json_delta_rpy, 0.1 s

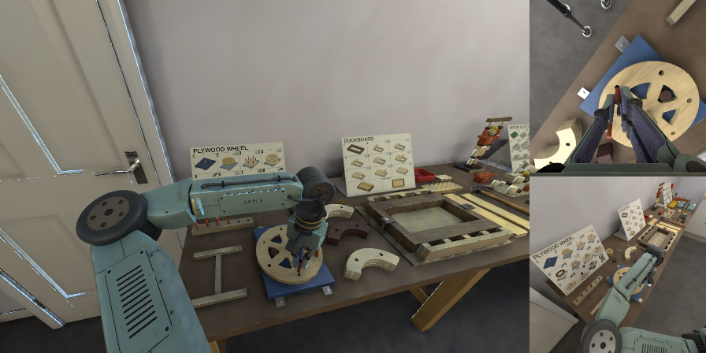R 532 -188 85, 0 0 -100, 76 65 0, 9. Base. Camera 245 -19 534, 85 -19 -49, -21 -98 0

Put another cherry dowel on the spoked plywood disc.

{"arm": {"position": {"x": -0.5, "y": 0.2, "z": -3.3}, "grip": 0.05}}
